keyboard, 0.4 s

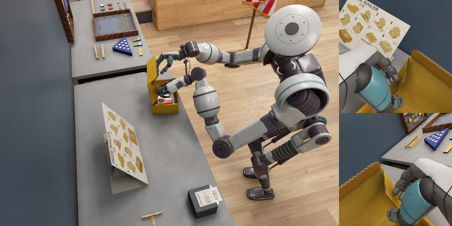R -88 1105 1443, -55 58 -60, -70 6 71, 31, tips 21 32 153, 27 86 154, 6 81 154. L -72 1104 1263, -66 58 48, 56 -5 82, 31, tips 21 -33 153, 30 -86 154, 6 -82 154. Base. Camera 1303, -1 72 69, 100 2 0

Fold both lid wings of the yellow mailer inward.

R> w1 z3 index 3 0 0 middle 0 3 0 L> s1 z4 thumb 0 1 0 index 0 -2 0 middle -1 -3 0
